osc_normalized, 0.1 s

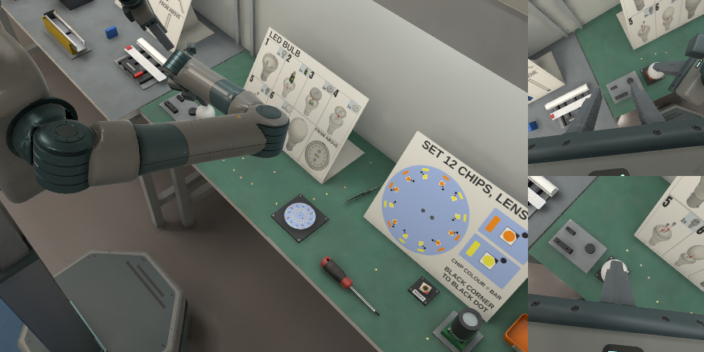R 578 58 139, 39 22 -90, 50 -86 0, 0. L 557 193 309, 39 -4 -92, -32 -94 -9, 56. Base. Camera -62 -924 1277, 41 45 -79, 74 -67 0

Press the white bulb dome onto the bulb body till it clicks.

[0.002, 0.000, -0.028, 0.000, 0.000, 0.000, 1.00, 0.000, 0.000, 0.000, 0.000, 0.000, 0.000, 0.13, 0.000, 0.000, 0.000]
